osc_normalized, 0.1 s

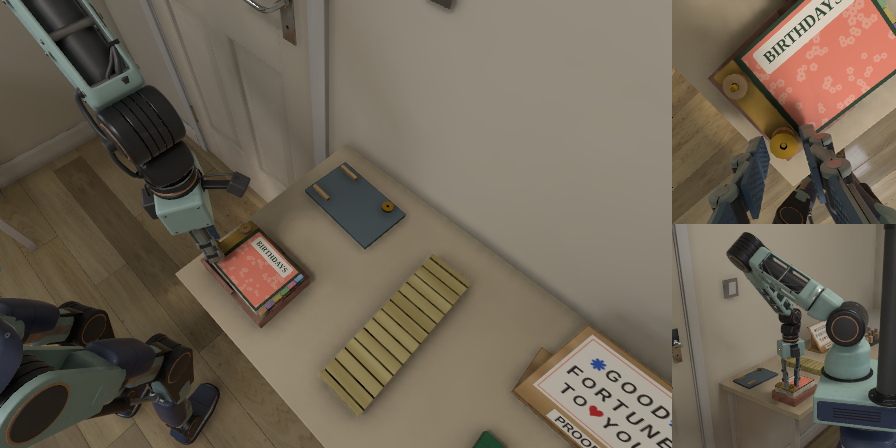R 274 -277 95, 2 1 -100, -77 -63 -2, 32. Base. Camera 56 -579 676, 49 17 -86, 35 -94 2

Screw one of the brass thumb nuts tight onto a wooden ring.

[0.000, 0.000, 0.000, 0.000, 0.000, 0.000, 0.45, 0.000, 0.000, 0.000]
